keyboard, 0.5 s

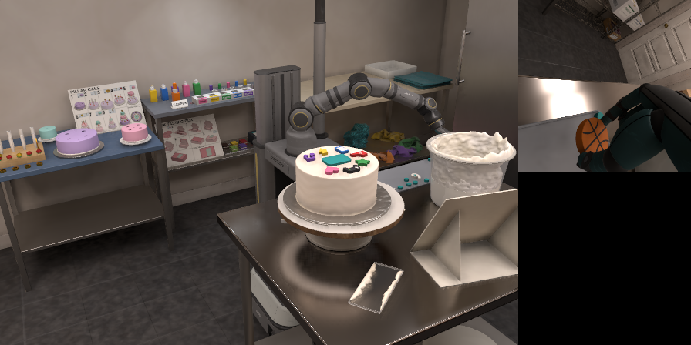R 750 831 1915, -10 98 -16, 85 0 -52, 26, tips 13 12 105, 12 64 106, 6 37 55. Base. Camera 895, -2 42 91, 100 4 0

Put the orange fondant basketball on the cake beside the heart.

> a32 r19 s23 e1 x15
